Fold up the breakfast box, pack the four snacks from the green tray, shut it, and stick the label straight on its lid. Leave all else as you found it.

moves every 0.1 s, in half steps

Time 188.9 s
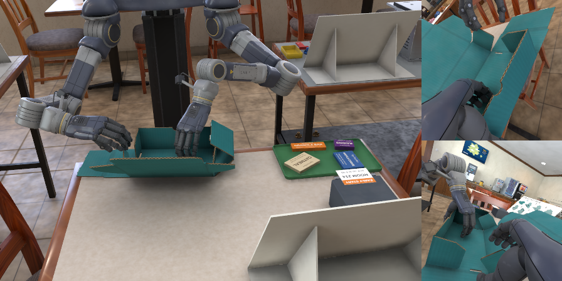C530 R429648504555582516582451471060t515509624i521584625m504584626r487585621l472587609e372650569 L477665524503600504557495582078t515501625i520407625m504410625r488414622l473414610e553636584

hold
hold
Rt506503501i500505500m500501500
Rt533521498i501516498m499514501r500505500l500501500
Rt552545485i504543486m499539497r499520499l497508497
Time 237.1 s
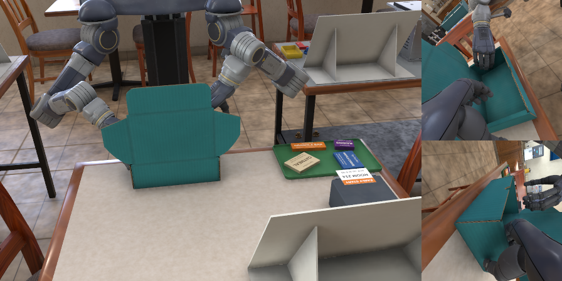C530 R440661497514582444599494516012t513534624i521561625m504561625r488563621l473562610e358652569 L494640510506600501594494532078t515500624i521406626m504406625r487407621l473407608e555630565

R504456503533504512500t501485500i500514500m500514500r500511500l499514500 L540492503500462500500m500501500
R502426508533504510500t501480500i500519500m500515500r500516501l499516501 L542498502500462500500
R497412511533504510500m500515500r500515500l500515500e501412427 L541500505498462501500
R483412511533502510500t501490500l501510499e501410438 L540500506498462501500
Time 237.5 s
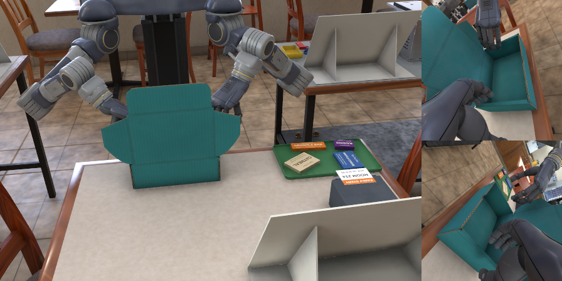C530 R439648499506593463599498512046t514516624i521578625m504576625r488578622l472579610e358636553 L502640510505600502583495555078t515500624i521406626m504407625r487407621l472405607e560632571

R456420508532500508500i500503500r500504500 L540502503498462501500
R428432505530500504500l500502499 L541502501498462501500
R414440505527502504500 L539502501498464501500
R415444503527502504500 L539502501500464500500e513504525
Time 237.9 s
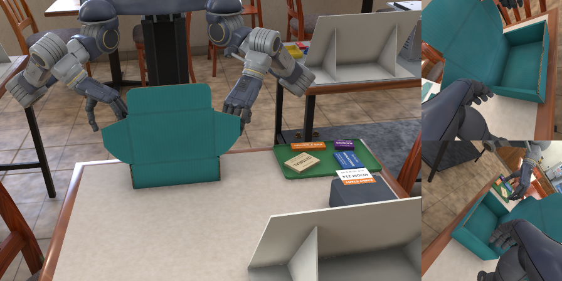C530 R424631501502599487599500511054t515512624i521581625m504581625r488582622l473584609e355623549 L512641510503600502561496579078t515500624i521406626m504407625r487407621l472405607e563635578

R433452498528510501500 L540502499499462498500e514498522
R453460493528520501500 L543502495499462498500
R471472488525526500500 L543502495498462501500
R483478486521530500500 L541502496498462501500
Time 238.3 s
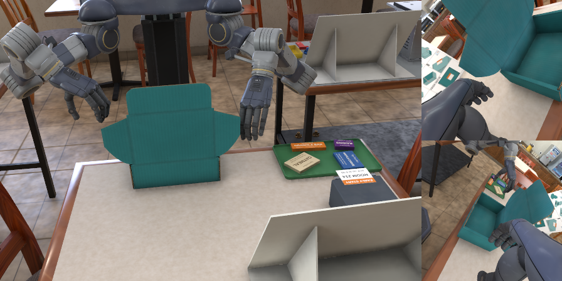C530 R414623500502600507600498496054t515512624i521581625m504581625r488582622l473584609e354615548 L522641509503600502536497593078t515500624i521406626m504407625r487407621l472405607e565635582

R492482486521532500500e500480496 L541504496498462501500
R496482484518532499500e500478496 L543504495499464498500
R499484485518532499500e502480495 L542504493499464498500
R501486486518532499500 L542502493498462501500
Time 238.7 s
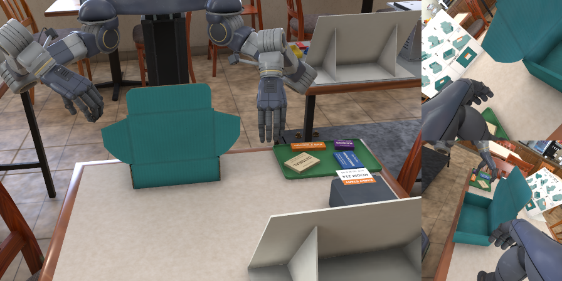C530 R414619497505598519597500475054t515512624i521581625m504581625r488582622l473584609e354611547 L530642507502600502512498599078t515500624i521406626m504407625r487407621l472405607e566636585

R501488486518532499500 L542502493498462501500
R503488485515532499500 L542502493497462499500
R503488485515532499500 L542504493499462498500
R503488485517532498500 L542504493500462500500e504494498
